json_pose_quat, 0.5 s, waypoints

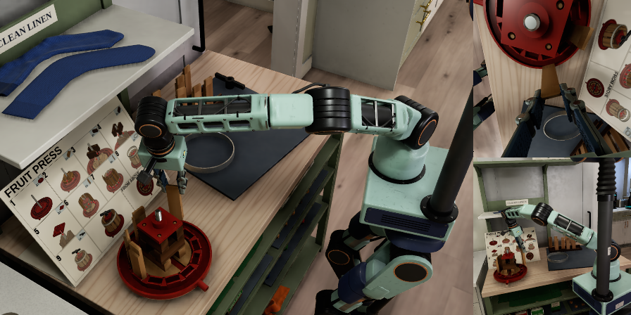R 561 276 175, 3 -25 -97, 99 14 -1, 31. Base. Camera 155 1094 1108, 21 -70 -68, -96 -28 0
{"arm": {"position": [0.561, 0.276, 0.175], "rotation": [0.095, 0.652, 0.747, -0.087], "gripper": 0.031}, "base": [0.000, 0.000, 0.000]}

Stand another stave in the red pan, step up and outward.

{"arm": {"position": [0.562, 0.301, 0.173], "rotation": [0.091, 0.665, 0.736, -0.083], "gripper": 0.000}}
